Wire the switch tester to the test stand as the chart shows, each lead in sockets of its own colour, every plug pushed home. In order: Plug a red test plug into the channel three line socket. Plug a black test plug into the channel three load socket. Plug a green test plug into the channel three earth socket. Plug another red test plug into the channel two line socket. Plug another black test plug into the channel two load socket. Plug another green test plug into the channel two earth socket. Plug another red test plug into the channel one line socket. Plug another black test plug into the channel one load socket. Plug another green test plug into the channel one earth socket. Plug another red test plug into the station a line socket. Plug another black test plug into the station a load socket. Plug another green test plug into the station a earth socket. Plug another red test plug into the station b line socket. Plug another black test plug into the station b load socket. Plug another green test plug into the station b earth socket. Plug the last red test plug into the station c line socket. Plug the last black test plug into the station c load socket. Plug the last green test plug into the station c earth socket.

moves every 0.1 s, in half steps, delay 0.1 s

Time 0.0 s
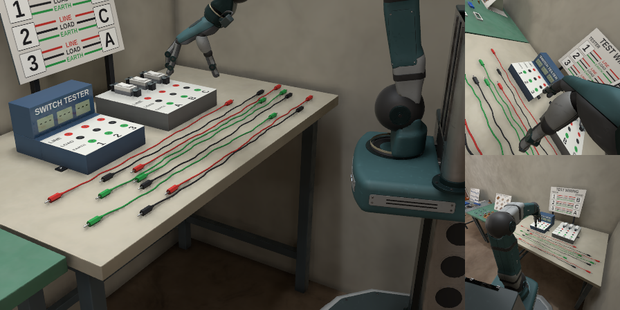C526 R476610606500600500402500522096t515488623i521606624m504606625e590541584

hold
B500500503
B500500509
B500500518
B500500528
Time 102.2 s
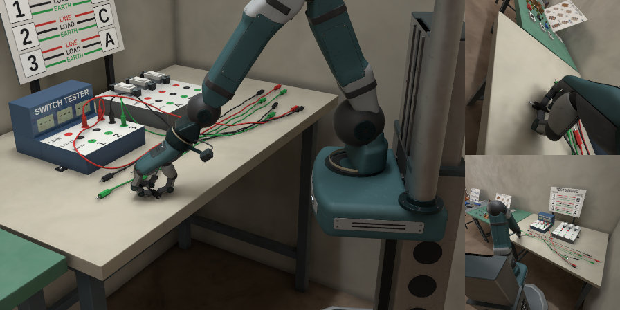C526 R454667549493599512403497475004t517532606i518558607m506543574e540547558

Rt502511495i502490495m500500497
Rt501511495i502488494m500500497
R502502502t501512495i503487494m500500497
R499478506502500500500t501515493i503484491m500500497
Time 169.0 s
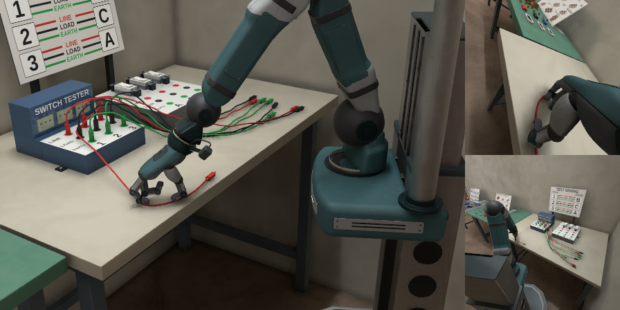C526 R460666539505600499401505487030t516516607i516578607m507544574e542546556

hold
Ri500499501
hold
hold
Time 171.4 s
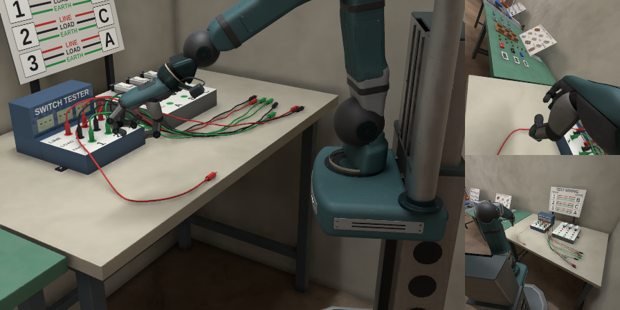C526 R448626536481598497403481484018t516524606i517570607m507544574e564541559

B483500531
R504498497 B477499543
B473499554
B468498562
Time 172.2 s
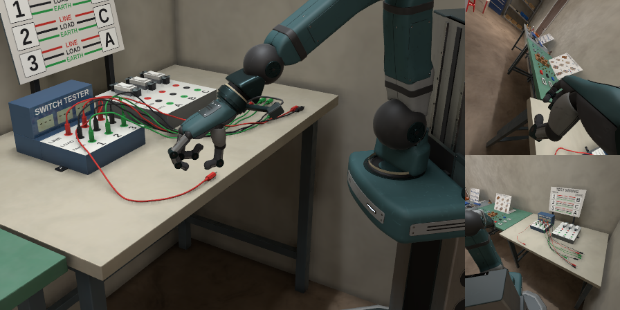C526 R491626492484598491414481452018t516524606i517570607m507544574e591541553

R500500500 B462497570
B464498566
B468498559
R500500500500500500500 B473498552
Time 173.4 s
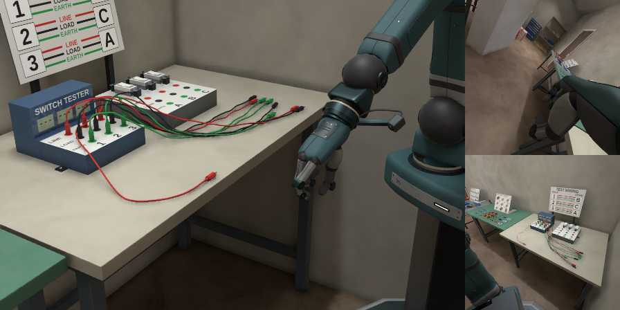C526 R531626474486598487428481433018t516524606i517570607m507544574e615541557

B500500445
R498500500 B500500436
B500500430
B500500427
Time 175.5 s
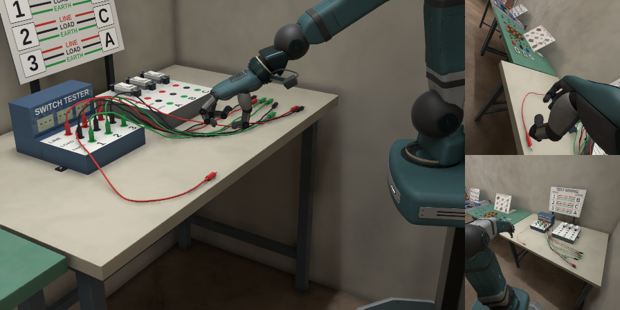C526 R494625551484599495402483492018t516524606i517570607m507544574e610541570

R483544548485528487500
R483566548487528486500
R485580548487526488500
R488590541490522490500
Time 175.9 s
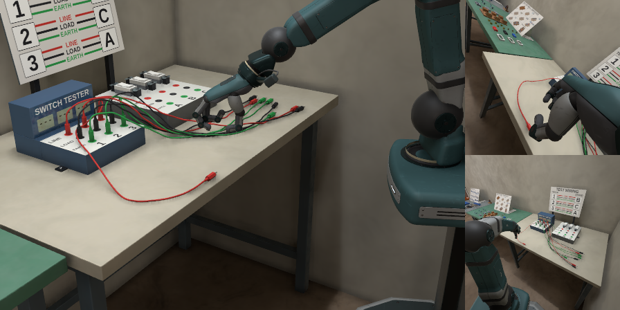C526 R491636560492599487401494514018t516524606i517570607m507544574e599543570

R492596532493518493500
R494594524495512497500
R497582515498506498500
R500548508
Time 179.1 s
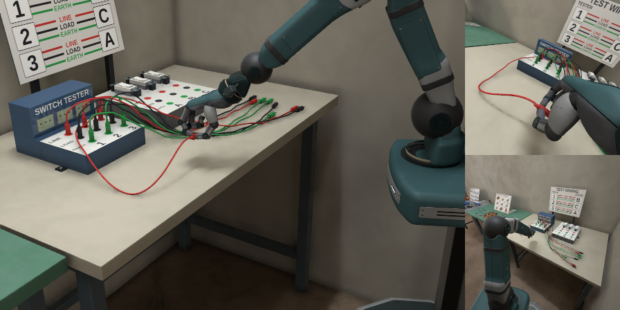C526 R474646589471592473419491558001t518535606i518556608m507545563e584549577

R466480578487528519500t502513493i503487492
R465482580486528521500t502515492i502486491
R465484582486528521500t503516490i499485489
R466488584486526521500
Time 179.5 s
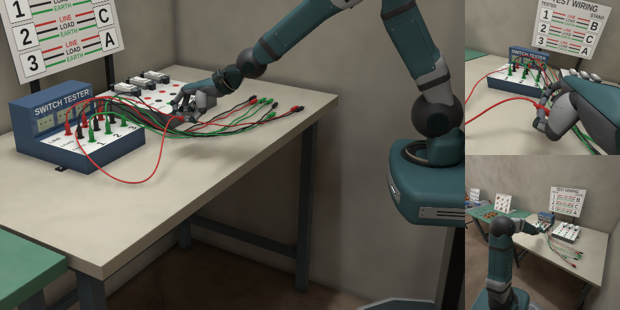C526 R466641606452583472435488575001t517535606i519556608m507545562e579551582

R466490584486526523500
R464492585487524525500i503485490
R464492587487524525500
R462496587485524525500
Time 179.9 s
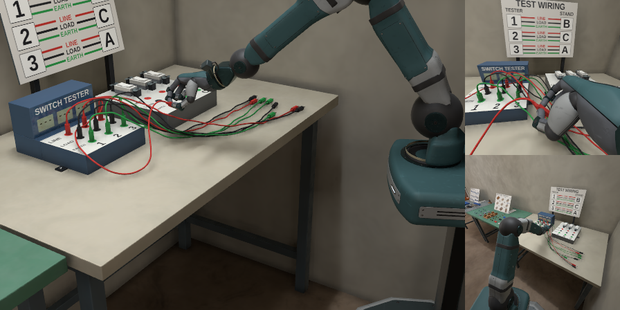C526 R457638624434570474453487587001t518535606i519556608m507545562e573556589

R462498587485522525500
R460500589485522527500
R461502591485520529500
R459506592485520529500
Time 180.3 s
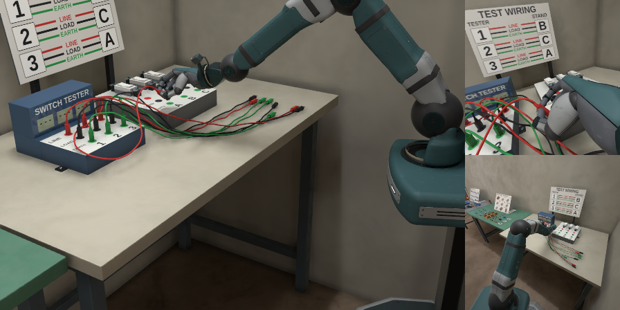C526 R447637643418553479470490595001t518535606i519556608m507545562e564566597

R459508594485518529500
R457512594485516529500
R459518592485516529500
R466526578489512527500
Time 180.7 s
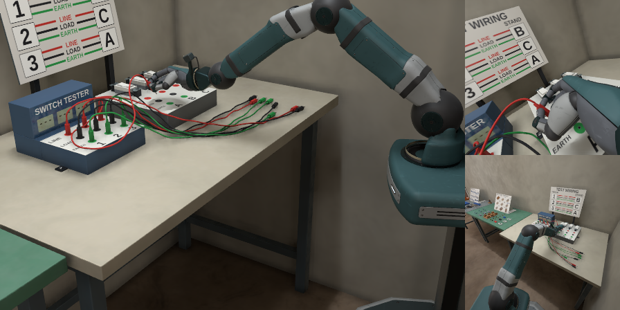C526 R437638663406531486484497599001t518535606i519556608m507545562e556581607

R477530560492508520500
R490518533496504511500
R498506511499502504500
Rt502514492i502486490
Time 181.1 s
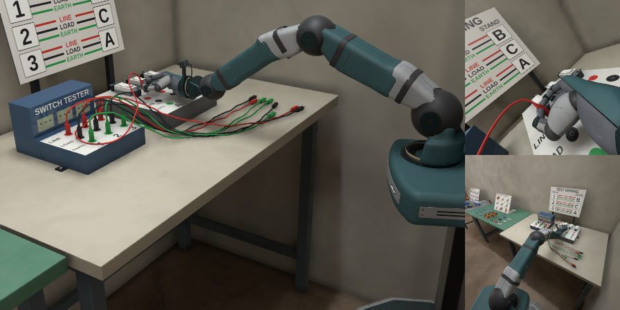C526 R432643673402519489489500599001t518535606i519556608m507545562e552590611

Rt502510495i502489493
Rt501506497i500493495m500501499
Rm500501500
R500500502
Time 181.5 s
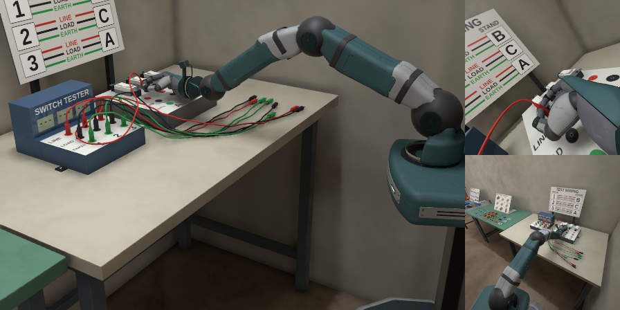C526 R433643673402519489489500599001t518535606i518556608m507545562e552590611

hold
R502500502
hold
hold
hold
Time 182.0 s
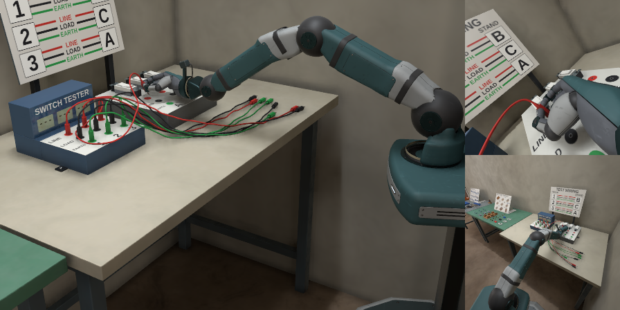C526 R433643673402519490489500599001t518535606i518557608m507546562e552590611

R490500500
R484502501
R488506500
R498506500500500500500
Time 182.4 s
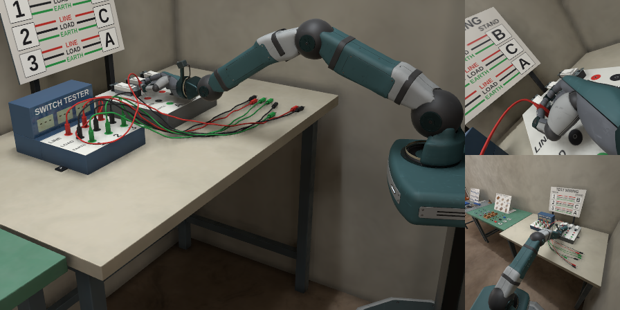C526 R430643673402519489489500599001t518535606i518557608m507546562e551593611

R502508500
R504510501
R504510501
R504508499
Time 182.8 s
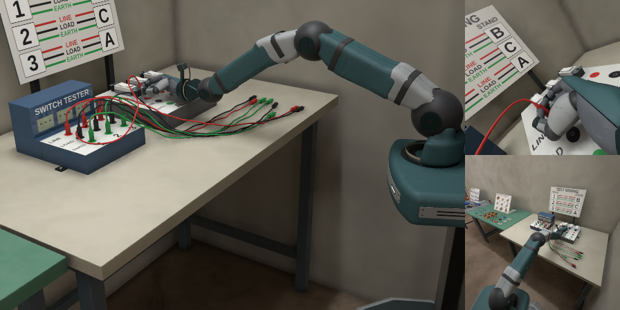C526 R431645674402519489489500599001t518535606i518557608m507546562e551593611

R508504500
R514502499
R516502501500502500500t501507497i502491495m500499500
R516506501t501506497i502492495
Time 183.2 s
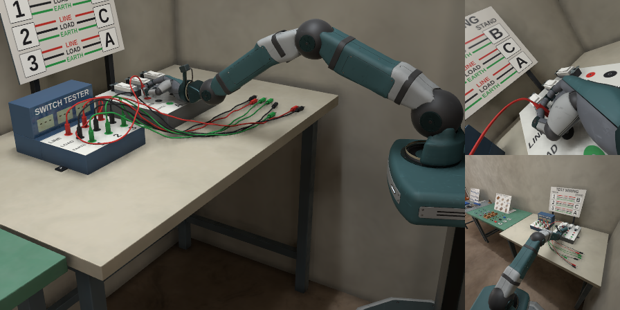C526 R434646674402519490490500599002t519535606i518557608m507546562e552592611

Rt501508496i502490494
Rt500510495i502489493
R502502502t500512494i502487492
Rt501514493i503486491
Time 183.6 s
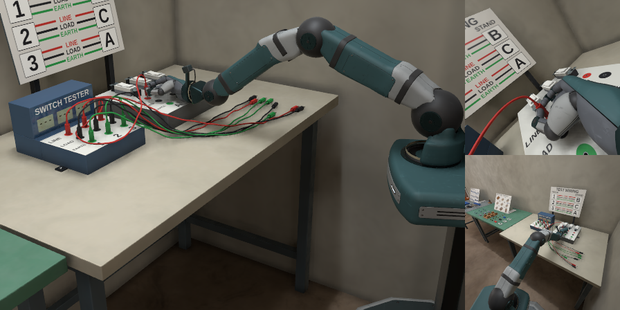C526 R435646674402519490490500599002t519534606i519557608m507545562e552591611

Rt501516491i503484489
hold
Rt501517490
R502506500501500496500t501518489i503483488
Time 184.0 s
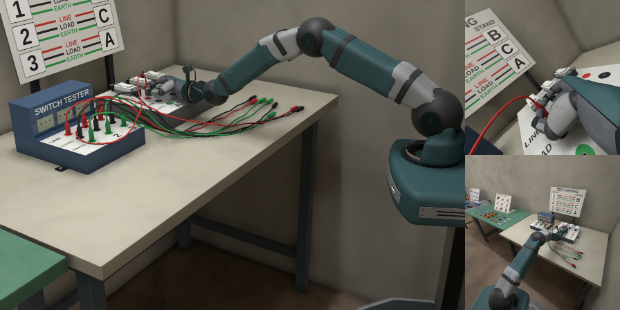C526 R435646674402519490490500600002t519534606i519557608m507545562e552591611

R502514500501498485500t501519489
R502520500502498477500
R502520500503496475500
R504524499502498479500
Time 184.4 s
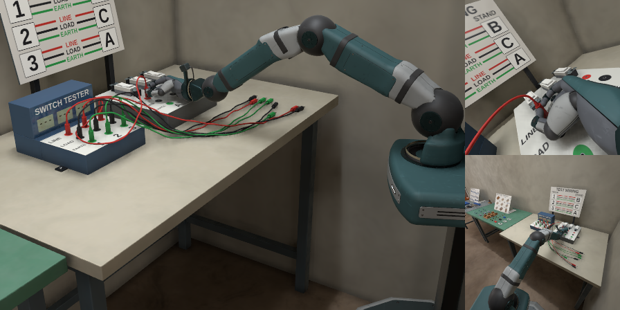C526 R435648674406531489488499599001t520534607i519557608m507545562e553590611

R504530499500498488500
R502530498
hold
hold
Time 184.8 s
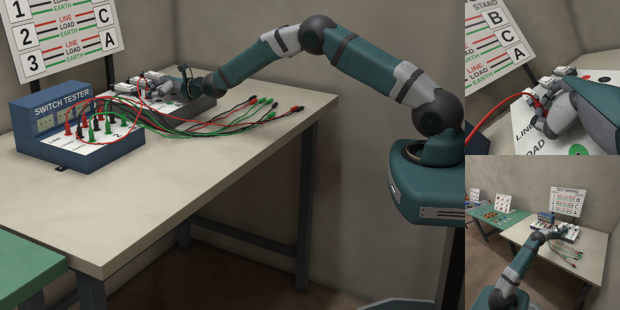C526 R435650674407535489488499599001t522535607i520557608m507545562e553590611

R500510498t498511494i501489494
R500500500t500501500i500499500
R500498500t500498500i500502500
Rt501496500i501504500
R502498502t499491500i500511500m500499502
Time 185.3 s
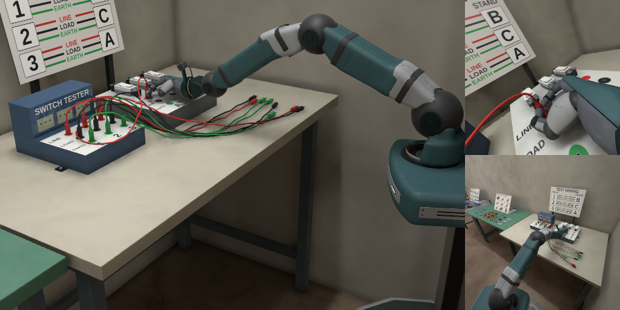C526 R436649674408536489488500599003t521533607i519558608m507545562e553589611

R509494502t497489499i499514500m500499506
R523488504500502500500t496492501i498510500
R537480503500502498500t497497500m500500506
R560468503504502491500t498500500i499500500m500500506
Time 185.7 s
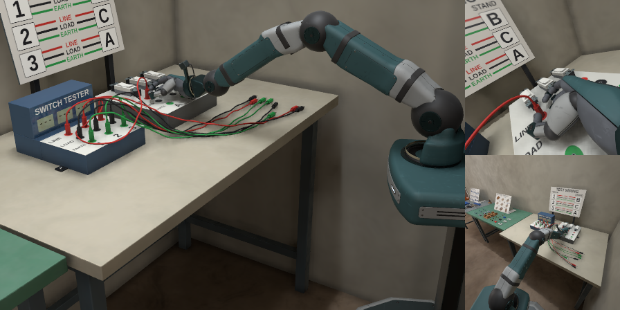C526 R439648674408537490489500599020t518523607i518571608m507544568e556584611

R582458504511502484500m500500506
R594464502514500477500
R598476499517498470500
R595486498518496468500
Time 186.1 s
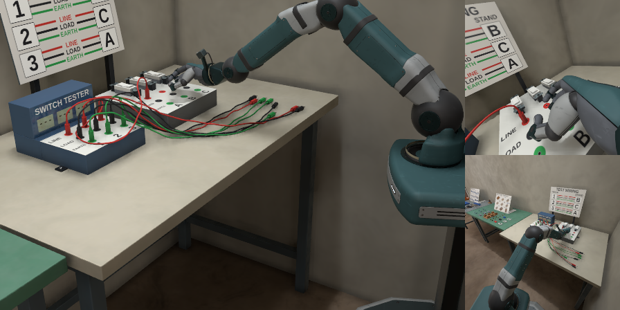C526 R458641675413549494489493599019t517523606i517571608m507544574e568568607

R593490496516494466500
R593494496516494466500
R591498496516492466500
R591500498513492465500
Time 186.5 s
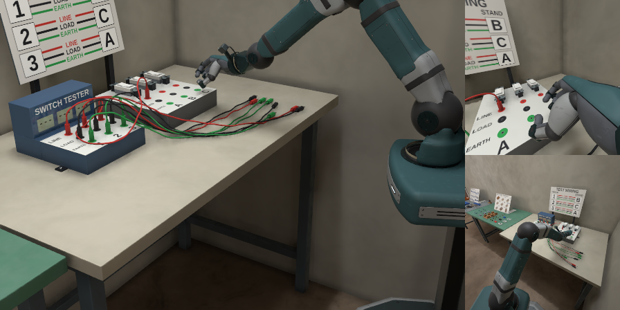C526 R479640675428569498482484597019t517523606i517570608m507544574e580557603

R591502498511492465500
R591506498511490465500
R591508498511490465500
R589510499510488466500
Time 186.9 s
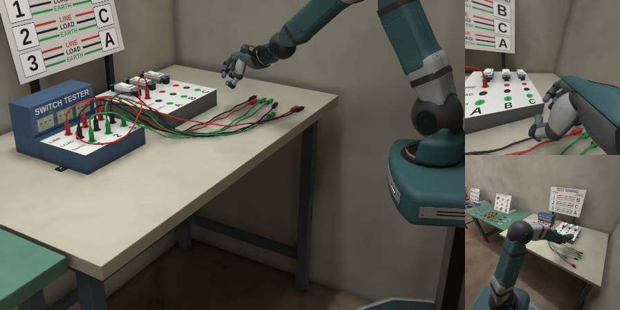C526 R500641674447585501471481594019t517523606i517570608m507544574e591550598

R592510500510488466500
R592514500508488466500
R594518500508486466500
R596522500505486464500
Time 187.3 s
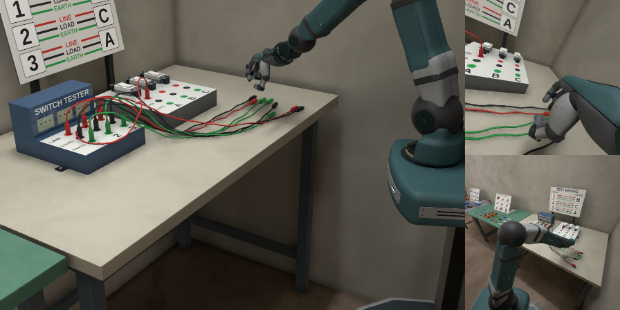C526 R520644673470595504458483589019t517523606i517570608m507544574e599546594

R596526500503486465500
R594532500502486467500
R590540501500486469500
R576552501499488474500
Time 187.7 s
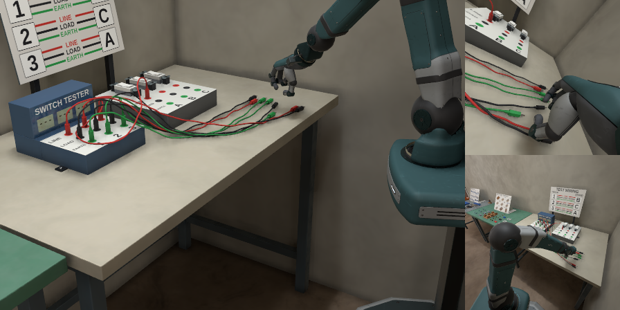C526 R542651673493600504446493584019t517523606i517570608m507544574e603545592

R558558503500490480500
R533540504
R513512502499498496500
hold
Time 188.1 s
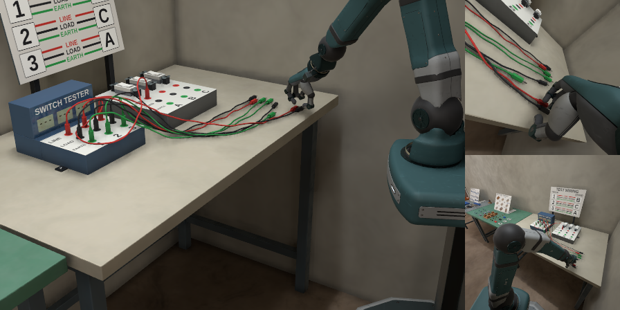C526 R552660673505600504440500580019t517523606i517570608m507544574e603546596

hold
R484514501504492497500t500506500i500495500
R467524500505484495500t500510500
R476524501503488495500t500504500i500495500
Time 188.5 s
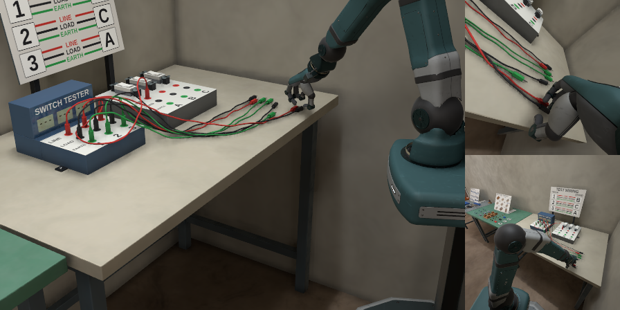C526 R550662673507600506437500578015t517526606i517568608m507544574e600547598

R492518500t501501500i501495500
R498514498i501495500
R500512498t500501500
R508510498t500503500i500498500
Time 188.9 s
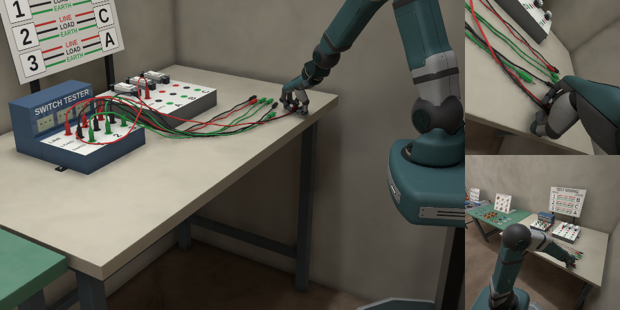C526 R548666673508599507434500575009t518529607i518562608m507544574e599549600

R516508499502500498500t500502500
R523506504t500502499i500497500m500500499
R524506509501500496500t501505497i501494498m500500497
R523506516501500496500t500508496i501492497
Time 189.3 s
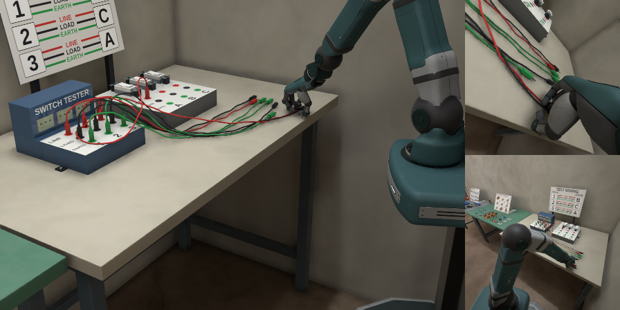C526 R551666673509599509434499575005t518532606i518559607m507544574e600548600

R523506522503500495500t500500501i499503502m499500501
R521504526i499507504
R520502527502500498500i498510505
R515504524502500498500i498508504m500500501
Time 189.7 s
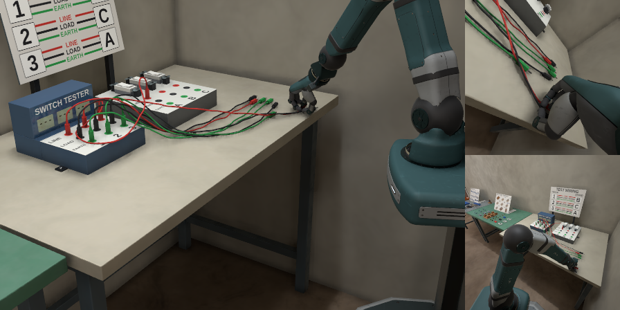C526 R555666678511599511434499575002t518534606i519557606m506544574e600549602

R512504518502500498500i498507504
hold
hold
R505506503
